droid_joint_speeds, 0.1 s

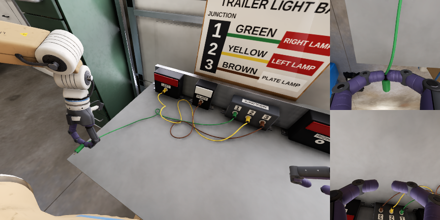R joints 131 37 -86 143 -83 30 109, 283 -221 181, 17 0 -99, 0 100 0, 20, tips 0 -18 130, 0 18 130. L joints 131 55 -132 127 -80 31 -118, 223 368 73, -37 0 -93, -1 -100 1, 1, tips 0 10 130, 0 -8 130. Torso joints 408. Base. Head 21 45. Camera 106 30 480, 66 25 -71, 36 -93 0

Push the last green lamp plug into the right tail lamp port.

[0.00, 0.01, 0.00, 0.00, 0.00, 0.00, 0.00, 0.84, 0.000, 0.000, 0.000, 0.000, 0.000, 0.000, 0.00, 0.00, 0.00, 0.00, 0.00, 0.00, 0.01, 1.00, 0.000, 0.000, 0.000, 0.000, 0.000, 0.000, 0.000, 0.000, -0.010, -0.13, 0.00, 0.00]
